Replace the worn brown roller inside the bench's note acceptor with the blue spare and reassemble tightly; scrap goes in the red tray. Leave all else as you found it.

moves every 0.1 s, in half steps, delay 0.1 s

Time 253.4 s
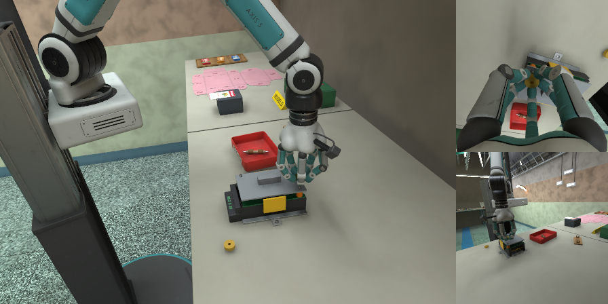C531 R532610396501600500412501547021t500482646i517495646m511515646r489515646l482494646e462474415

hold
R497498501
hold
hold
R498502499
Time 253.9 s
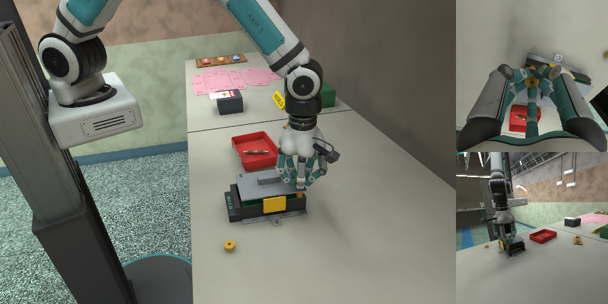C531 R532611396501600500412500548021t500481646i517495646m511515646r489515646l482494646e463475415

R498504499
R498506499
R497506501
R497506501
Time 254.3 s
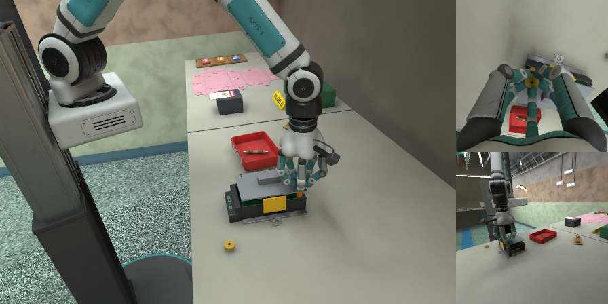C531 R532613395501600500412500548021t500481646i517495646m511515646r489515646l482494646e464476414

R497506501
hold
Ri491503495m491491493r506491495l510505494
Ri492503496m492492494r505492496l509505495
hold
Rr505492495
hold
R498500499500524500500
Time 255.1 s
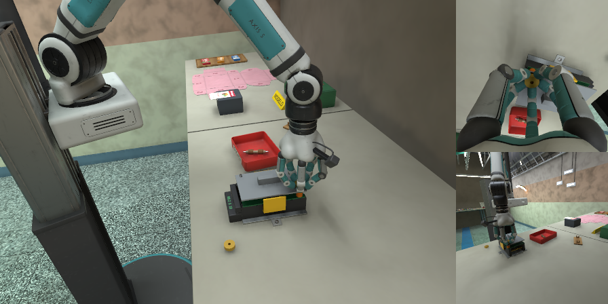C531 R532614396501600500412500548021t500481646i517495646m511516646r489515646l482495646e465477414

R498500499500566500500
R498498499500594500500m492491494r506491495l510504495
R497498501500604500500t500508496i490503495m491489493r507489494l512505494
R498500499500606500500t500509495i488504493m489487491r508488492l514505492
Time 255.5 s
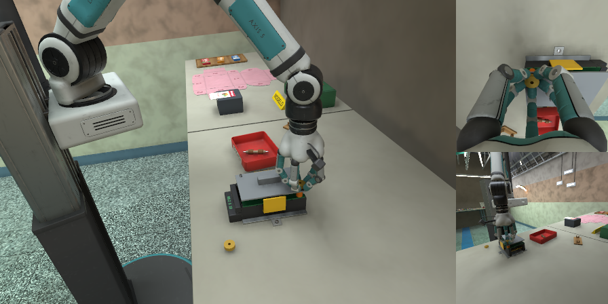C531 R532614396500600500439500579022t500481646i517495646m511516646r489515646l482495646e465477414

R498500499500606500500l514506492
R498498499500606500500
R498498499500606500500m489488492
R498498499500606500500
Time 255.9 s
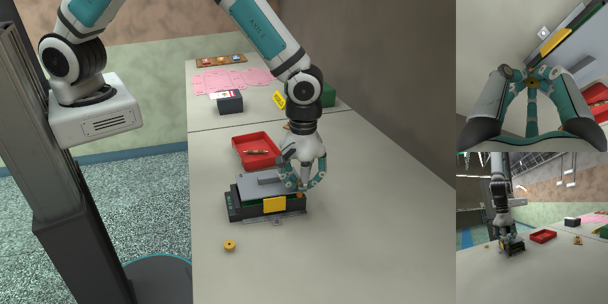C531 R532614396500600500514500599021t500482646i517495646m511515646r490515646l482495646e465477414

R498498499500606500500
R498498499501606498500
R498498499501606498500
R498498499500606500500
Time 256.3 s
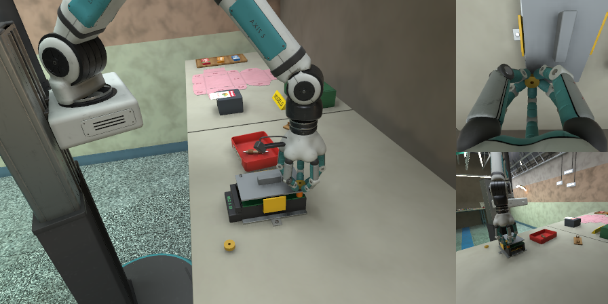C531 R532614396500600500580500560021t500482646i517495646m511516646r490515646l482495646e465477414

R498498499500606500500
R498498499500606500500
R498498499500606500500
R498498499500606500500m489487490r507488493l513506492
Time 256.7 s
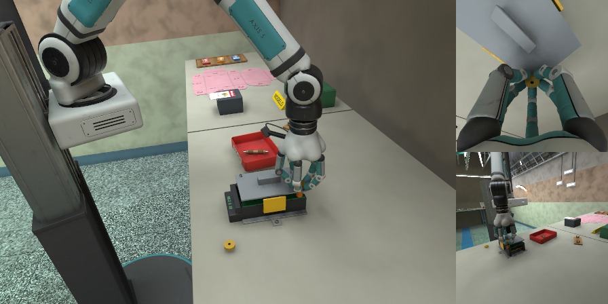C531 R532614396500600500599500484021t500482646i517495646m511516646r490515646l482495646e465477414

R498498499500606500500
R498498499501606498500
R498498499501604498500i488505493m489488491
R498498499500604500500
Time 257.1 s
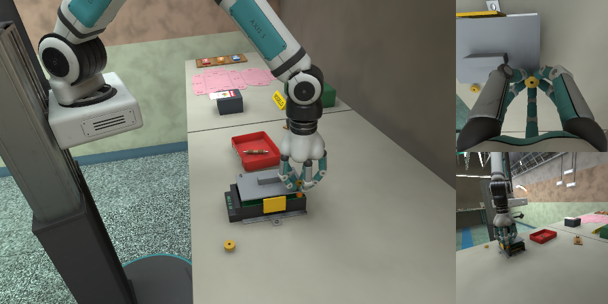C531 R532614396500600500558500418021t500481646i517494646m511515646r490514646l482494646e465477414

R498498499500606500500
R497498501500606500500
R497498501500606500500
R498498499500606500500
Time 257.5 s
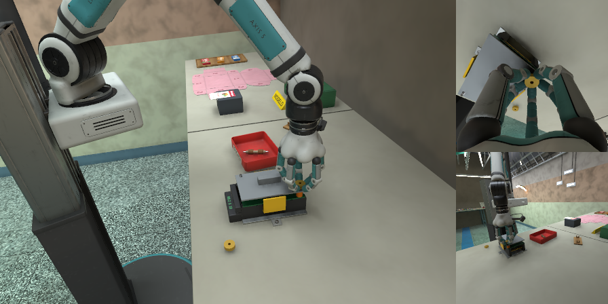C531 R532614396500600500483500401021t500481646i517495646m511515646r490514646l482494646e465477414

R498498499500606500500
R498498499501606498500
R497498501501606498500
R497498501500606500500
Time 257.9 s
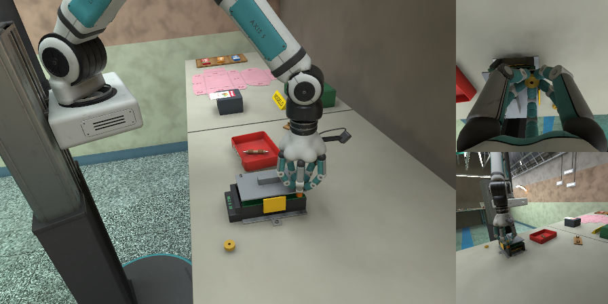C531 R532614396500600500418500443021t500482646i517495645m510515646r489514646l482494646e465477414

R498498499500596500500
R498498499500556500500
R498498499500518500500
hold
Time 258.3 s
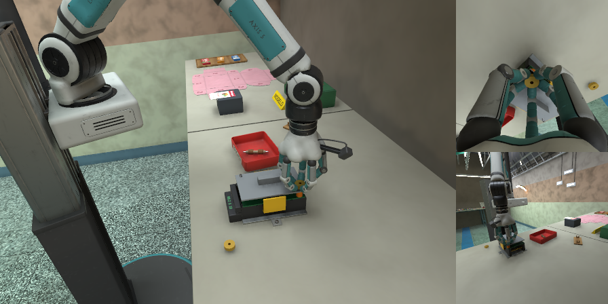C531 R532614396500600500400500505021t500482646i517495645m510515646r489514646l482494646e465477414

hold
Rt500507497i492503496m493491494r505492495l510505494
R497498501500496500500t500502499i498501499m498497499r502497499l503502499
R497498501500488500500t500499500i501500500m500501500r500501500l499500500
R497498501500478500500
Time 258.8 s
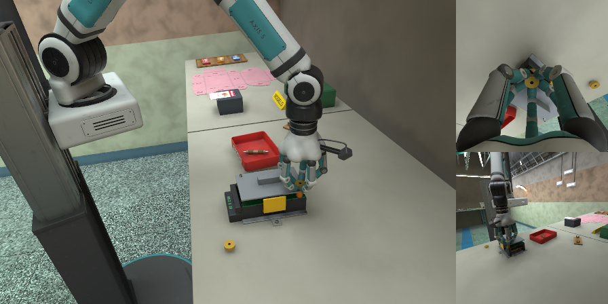C531 R532614396500600500400500504022t500481646i517495646m511516646r489515646l482494646e465477414

R498500499498448499500t500499500m500500499r500501500
R498500499498414499500t500499500i501499500m501500500r500501500l499500500
R497498501500398500500t500497500i503498500m502502500r498502500l497499500
R497498501500396500500t500497500i504498500m502503500r498503499
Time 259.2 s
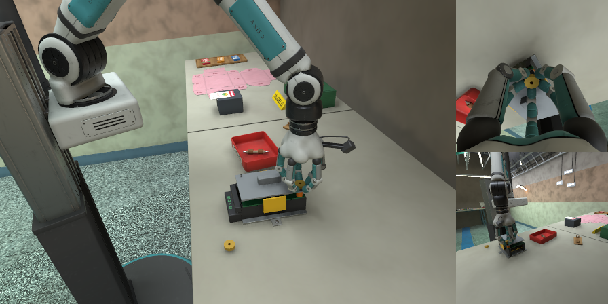C531 R532615395500600500406500465025t500480646i519495646m511517646r487517647l480494647e465477414

R497498501500396500500t500497500i503499500
R497498501500396500500i502499500m502502500l498500500
R497498501500398500500t500498500i501499500l499500500
R498498499500398500500i501499501r499501501l499500500
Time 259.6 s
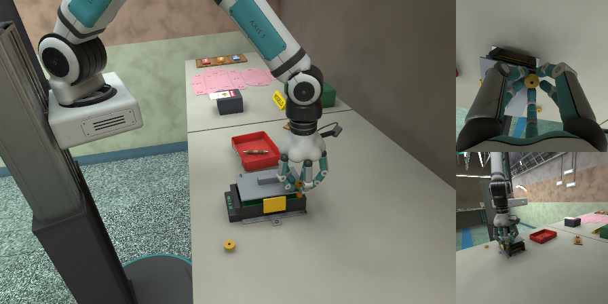C531 R532614396500600500458500409031t500476646i523493646m513519646r486519646l477493647e465477414

R498498499500396500500
R497498501500396500500m501501501r500501501
R497498501500396500500i501500500
R497498501500396500500
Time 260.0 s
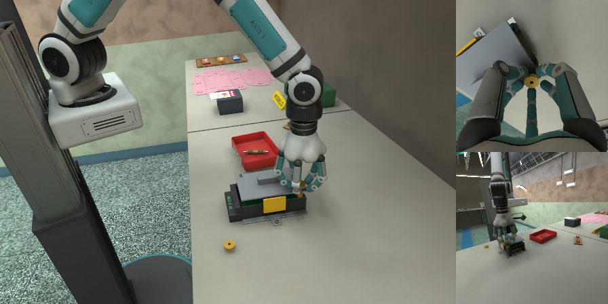C531 R532615395500600500533500406034t500475646i524492647m514520646r485520647l476493647e465477414

R498498499500396500500
R497498501500396500500
R497498501500396500500
R497496501500396500500
